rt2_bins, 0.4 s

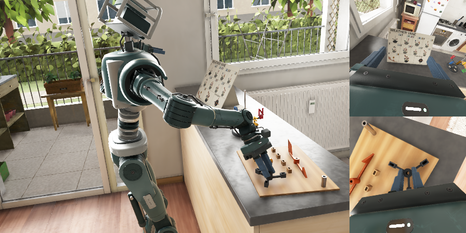R 418 -507 46, 26 -47 -85, -88 -48 0, 22. L 275 554 371, 95 -7 -29, -7 -100 -1, 110. Base. Camera -75 -1347 612, 19 92 -33, 97 -23 -9

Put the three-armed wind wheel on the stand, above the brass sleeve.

0 137 172 174 128 128 153 255 128 128 128 128 128 128 0 128 128 128
